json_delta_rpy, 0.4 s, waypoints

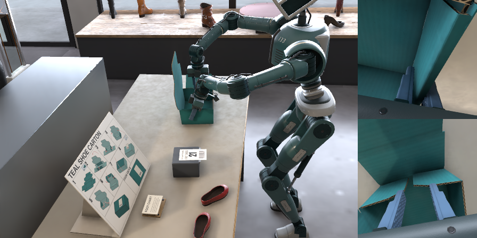R 515 -123 91, -5 -1 -100, -100 2 5, 41. L 548 115 43, 37 1 -93, -2 100 0, 13. Base. Camera 395 1808 1060, 11 -85 -52, -99 -9 -7

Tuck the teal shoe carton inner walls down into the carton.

{"right": {"position": {"x": 0.5, "y": 0.1, "z": -0.1}, "rotation": {"roll": -0.1, "pitch": 0.2, "yaw": 0.0}}, "left": {"position": {"x": 1.6, "y": 1.3, "z": -1.1}, "rotation": {"roll": 0.1, "pitch": -0.1, "yaw": 0.1}, "grip": 0.00}, "base": {"forward": -0.1, "left": 0.1, "turn_left": 0.0}}
